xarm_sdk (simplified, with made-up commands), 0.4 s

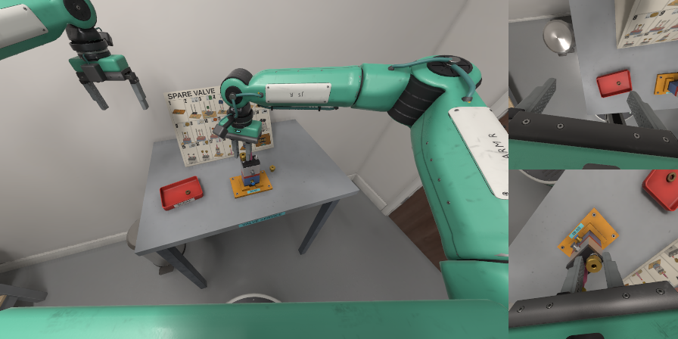R 551 33 166, 0 0 -100, 31 95 0, 29. L 625 378 302, 0 0 -100, 0 -100 0, 110. Camera 136 1 530, 69 -1 -72, -1 -100 0
right.set_servo_cartesian([551.4, 32.5, 166.0, 179.8, 0.0, 162.0])
right.set_gripper_position(223)
left.set_servo_cartesian([625.2, 378.0, 301.7, 179.9, 0.1, 0.1])
left.set_gripper_position(850)

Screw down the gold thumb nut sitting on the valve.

right.set_servo_cartesian([552.5, 34.1, 166.1, 179.9, -0.1, 147.0])
right.set_gripper_position(125)
left.set_servo_cartesian([625.1, 377.9, 301.8, 180.0, 0.1, 0.1])
